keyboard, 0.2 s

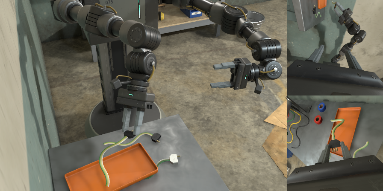R -55 675 656, -17 77 -61, -81 24 54, 34. L 246 656 899, -98 -2 -17, 2 -100 3, 70. Camera 809, -1 64 77, 100 2 0

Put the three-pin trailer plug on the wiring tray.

R> a4 f1 s4 e2 x34
